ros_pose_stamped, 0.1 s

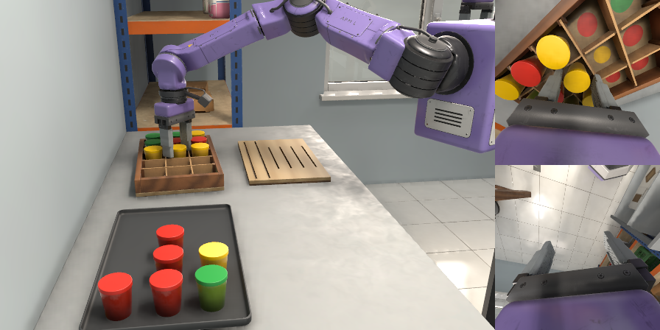R 383 -398 301, 0 0 -100, 0 100 0, 94. L 518 569 58, 0 0 -100, -39 92 0, 56. Base. Camera -525 1014 425, 79 -50 -35, -53 -85 -1
right_pose: {position: {x: 0.3827, y: -0.3979, z: 0.3013}, orientation: {x: 0.000, y: 1.000, z: 0.000, w: 0.000}}
right_gripper: {position: 0.0940}
left_pose: {position: {x: 0.5183, y: 0.5685, z: 0.0583}, orientation: {x: 0.201, y: -0.980, z: 0.001, w: 0.001}}
left_gripper: {position: 0.0557}
base: {forward: 0.0000, left: 0.0000, turn_left: 0.000}

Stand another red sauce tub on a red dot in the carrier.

right_pose: {position: {x: 0.3827, y: -0.3980, z: 0.3013}, orientation: {x: -0.001, y: 1.000, z: 0.000, w: 0.000}}
left_pose: {position: {x: 0.5172, y: 0.5694, z: 0.0771}, orientation: {x: 0.201, y: -0.980, z: 0.001, w: 0.000}}
base: {forward: 0.0002, left: 0.0000, turn_left: 0.000}
